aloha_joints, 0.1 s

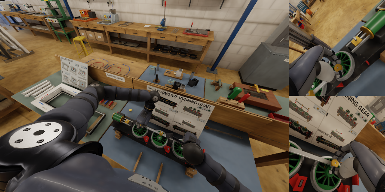R joints 23 32 -67 127 -3 -98 79, 384 -94 159, 0 0 -100, 98 -17 0, 17, tips 14 30 124, 24 62 125, 6 63 124, -10 43 56, -22 42 51. L joints 60 37 -85 95 93 -103 -130, 378 188 159, 0 1 -100, 99 -17 0, 19, tips 16 -29 125, 23 -62 125, 6 -64 126, -10 -40 66, -21 -39 59. Torso joints 901. Base. Camera 121 35 771, 60 30 -74, 45 -89 0
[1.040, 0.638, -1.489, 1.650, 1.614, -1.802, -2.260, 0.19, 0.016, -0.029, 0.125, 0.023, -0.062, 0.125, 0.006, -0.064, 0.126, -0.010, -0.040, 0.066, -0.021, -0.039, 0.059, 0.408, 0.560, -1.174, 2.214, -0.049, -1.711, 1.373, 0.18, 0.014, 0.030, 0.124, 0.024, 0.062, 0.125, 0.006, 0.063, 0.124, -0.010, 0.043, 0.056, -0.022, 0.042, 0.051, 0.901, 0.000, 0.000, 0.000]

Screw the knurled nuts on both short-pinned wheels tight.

[1.039, 0.637, -1.489, 1.652, 1.614, -1.801, -2.260, 0.30, 0.013, -0.025, 0.124, 0.023, -0.072, 0.125, 0.007, -0.070, 0.125, -0.010, -0.040, 0.066, -0.021, -0.039, 0.059, 0.407, 0.559, -1.174, 2.215, -0.050, -1.714, 1.373, 0.04, 0.014, 0.029, 0.124, 0.025, 0.062, 0.125, 0.006, 0.063, 0.125, -0.010, 0.043, 0.056, -0.022, 0.042, 0.052, 0.901, 0.000, 0.000, 0.000]
